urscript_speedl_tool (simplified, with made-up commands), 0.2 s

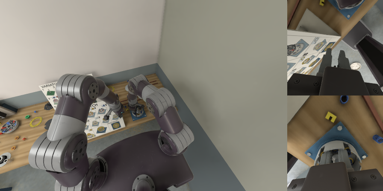R -88 865 433, 0 100 0, 18 0 98, 19. L -179 709 314, 0 100 0, 75 0 -66, 19. Base. Camera 1755, 0 82 57, 100 0 0

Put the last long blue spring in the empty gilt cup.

right: speedl(in_tool([0.002, -0.001, -0.065, 0.00, 0.00, 0.00]), a=5)
right: rq_move(203)
left: speedl(in_tool([0.000, 0.000, 0.000, 0.00, 0.00, 0.00]), a=5)
left: rq_move(203)
set_base([0.000, 0.000, 0.00])
